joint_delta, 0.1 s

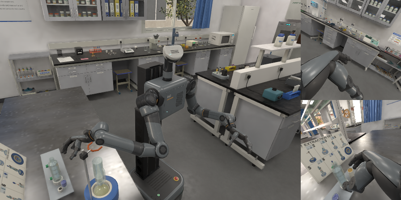R joints 39 9 110 128 -45 -59 62, -40 -677 168, 11 -73 -67, -99 -16 0, 53, tips 17 12 123, 27 82 125, 6 82 125, -13 40 67. L joints -4 26 -2 113 -134 43 -130, 562 126 119, 35 -79 -51, -91 -40 -1, 96, tips 17 13 122, 29 -106 123, 6 -107 125, -18 -107 121. Torso joints 608. Base. Camera 778 -887 887, -63 63 -46, 70 71 3

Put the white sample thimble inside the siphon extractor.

R409529580489718459361499t500500500i500500500m500500500r500500500 L499500499499499499500500 T501 B500500500
